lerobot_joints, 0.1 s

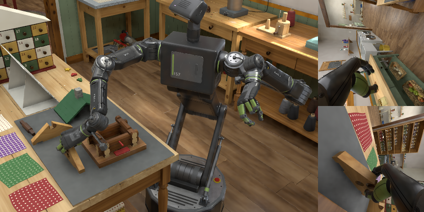R joints 94 21 -124 57 61 -82 61, 626 -348 64, -31 -55 -78, 87 -49 0, 28, tips 15 25 124, 24 67 125, 6 68 125, -10 40 66, -21 39 59. L joints 59 73 -23 128 58 -93 -9, 444 395 310, 35 61 -71, -86 50 0, 35, tips 15 -22 124, 24 -72 126, 6 -72 125, -10 -40 66, -21 -39 59. Torso joints 367. Base. Camera 1560 492 1049, -77 -34 -54, -40 92 0
{"right_j1.pos": 94.5, "right_j2.pos": 21.2, "right_j3.pos": -123.8, "right_j4.pos": 56.8, "right_j5.pos": 60.9, "right_j6.pos": -81.7, "right_j7.pos": 60.8, "right_grip.pos": 29, "right_thumb_x.pos": 15.0, "right_thumb_y.pos": 24.6, "right_thumb_z.pos": 124.2, "right_index_x.pos": 24.2, "right_index_y.pos": 67.1, "right_index_z.pos": 124.9, "right_middle_x.pos": 6.2, "right_middle_y.pos": 68.3, "right_middle_z.pos": 125.1, "right_ring_x.pos": -9.8, "right_ring_y.pos": 40.3, "right_ring_z.pos": 65.9, "right_little_x.pos": -21.0, "right_little_y.pos": 38.8, "right_little_z.pos": 59.3, "left_j1.pos": 59.1, "left_j2.pos": 73.4, "left_j3.pos": -23.0, "left_j4.pos": 127.7, "left_j5.pos": 57.8, "left_j6.pos": -93.4, "left_j7.pos": -8.9, "left_grip.pos": 37, "left_thumb_x.pos": 14.8, "left_thumb_y.pos": -21.9, "left_thumb_z.pos": 124.2, "left_index_x.pos": 23.5, "left_index_y.pos": -71.6, "left_index_z.pos": 125.5, "left_middle_x.pos": 6.4, "left_middle_y.pos": -72.4, "left_middle_z.pos": 125.0, "left_ring_x.pos": -10.0, "left_ring_y.pos": -40.2, "left_ring_z.pos": 66.1, "left_little_x.pos": -21.0, "left_little_y.pos": -39.2, "left_little_z.pos": 59.4, "t1.pos": 367.5, "forward.pos": 0.0, "left.pos": 0.0, "turn_left.pos": 0.0}

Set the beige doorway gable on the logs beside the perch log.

{"right_j1.pos": 94.5, "right_j2.pos": 21.2, "right_j3.pos": -123.8, "right_j4.pos": 56.7, "right_j5.pos": 60.9, "right_j6.pos": -81.7, "right_j7.pos": 60.8, "right_grip.pos": 22, "right_thumb_x.pos": 14.9, "right_thumb_y.pos": 27.3, "right_thumb_z.pos": 124.2, "right_index_x.pos": 23.2, "right_index_y.pos": 64.1, "right_index_z.pos": 125.0, "right_middle_x.pos": 6.2, "right_middle_y.pos": 63.2, "right_middle_z.pos": 125.1, "right_ring_x.pos": -9.8, "right_ring_y.pos": 40.4, "right_ring_z.pos": 66.0, "right_little_x.pos": -20.7, "right_little_y.pos": 38.8, "right_little_z.pos": 59.3, "left_j1.pos": 59.1, "left_j2.pos": 73.4, "left_j3.pos": -23.0, "left_j4.pos": 127.7, "left_j5.pos": 57.8, "left_j6.pos": -93.4, "left_j7.pos": -8.9, "left_grip.pos": 36, "left_thumb_x.pos": 15.0, "left_thumb_y.pos": -21.5, "left_thumb_z.pos": 124.3, "left_index_x.pos": 23.5, "left_index_y.pos": -71.5, "left_index_z.pos": 125.5, "left_middle_x.pos": 6.9, "left_middle_y.pos": -73.0, "left_middle_z.pos": 125.1, "left_ring_x.pos": -10.0, "left_ring_y.pos": -40.2, "left_ring_z.pos": 66.2, "left_little_x.pos": -20.6, "left_little_y.pos": -39.0, "left_little_z.pos": 59.6, "t1.pos": 367.5, "forward.pos": 0.0, "left.pos": 0.0, "turn_left.pos": 0.0}
